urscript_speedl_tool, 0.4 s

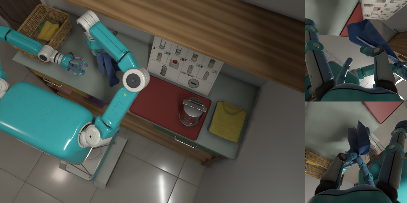R -254 946 600, 0 100 0, -48 0 -87, 0, tips 0 -6 122, 95 0 109, 0 7 122, -95 0 109. L -387 1136 610, 91 31 -28, 35 -19 92, 30, tips 0 21 123, 96 0 108, 0 -22 123, -96 0 109. Base. Camera 1330, 0 94 34, 100 0 0

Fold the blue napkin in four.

speedl(in_tool([-0.001, -0.001, -0.001, 0.00, -0.01, -0.18]), a=5) # right
rq_move(255) # right
set_thumb([0.000, 0.000, 0.000]) # right
set_index([0.000, 0.000, 0.000]) # right
set_middle([0.000, 0.000, 0.000]) # right
set_ring([0.000, 0.000, 0.000]) # right
speedl(in_tool([-0.001, -0.006, 0.001, 0.02, 0.00, 0.05]), a=5) # left
rq_move(195) # left
set_thumb([0.000, 0.000, 0.000]) # left
set_index([0.000, 0.000, 0.000]) # left
set_middle([0.000, 0.000, 0.000]) # left
set_ring([0.000, 0.000, 0.000]) # left
set_base([0.000, 0.000, 0.000])
